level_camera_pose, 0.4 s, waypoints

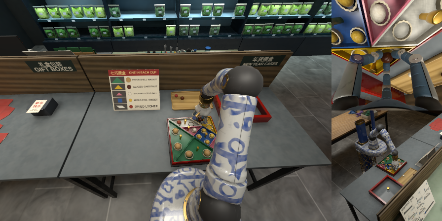R 226 709 535, 5 100 5, -30 -3 95, 23, tips 0 -18 145, 17 10 146, -17 10 146. Base. Camera 750, 0 76 65, 100 0 0
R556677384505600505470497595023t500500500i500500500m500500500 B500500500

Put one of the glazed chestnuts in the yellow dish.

R556677384505600505470497595026t500498500i501501500m499501500
